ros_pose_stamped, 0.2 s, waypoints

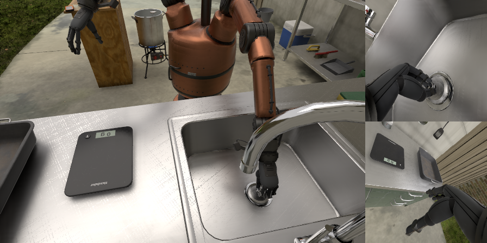R 599 -113 1102, 0 0 -100, 100 0 0, 81, tips 13 -10 103, 18 89 104, 3 90 105, -11 90 102. L 577 575 768, 1 1 -100, -77 -64 -2, 12, tips 12 -24 105, 16 -50 106, 3 -48 105, -10 -43 102. Camera 975 561 1399, -58 -43 -70, -57 82 -2
right_pose: {position: {x: 0.5989, y: -0.1130, z: 1.1019}, orientation: {x: -0.707, y: -0.707, z: 0.000, w: 0.000}}
right_gripper: {position: 0.0806}
right_thumb: {thumb_x: 0.0125, thumb_y: -0.0103, thumb_z: 0.1033}
right_index: {index_x: 0.0177, index_y: 0.0890, index_z: 0.1043}
right_middle: {middle_x: 0.0033, middle_y: 0.0896, middle_z: 0.1053}
right_ring: {ring_x: -0.0105, ring_y: 0.0899, ring_z: 0.1022}
left_pose: {position: {x: 0.5773, y: 0.5745, z: 0.7677}, orientation: {x: -0.905, y: 0.426, z: -0.002, w: 0.008}}
left_gripper: {position: 0.0122}
left_thumb: {thumb_x: 0.0119, thumb_y: -0.0244, thumb_z: 0.1045}
left_index: {index_x: 0.0163, index_y: -0.0502, index_z: 0.1057}
left_middle: {middle_x: 0.0026, middle_y: -0.0482, middle_z: 0.1053}
left_ring: {ring_x: -0.0104, ring_y: -0.0435, ring_z: 0.1024}

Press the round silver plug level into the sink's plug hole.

right_pose: {position: {x: 0.5997, y: -0.1125, z: 1.1016}, orientation: {x: -0.707, y: -0.707, z: 0.000, w: 0.000}}
left_pose: {position: {x: 0.5767, y: 0.5739, z: 0.7652}, orientation: {x: -0.905, y: 0.426, z: 0.000, w: 0.006}}
left_gripper: {position: 0.0006}
left_thumb: {thumb_x: 0.0129, thumb_y: -0.0364, thumb_z: 0.1015}
left_index: {index_x: 0.0163, index_y: -0.0422, index_z: 0.1037}
left_middle: {middle_x: 0.0036, middle_y: -0.0452, middle_z: 0.1043}
left_ring: {ring_x: -0.0104, ring_y: -0.0442, ring_z: 0.1023}
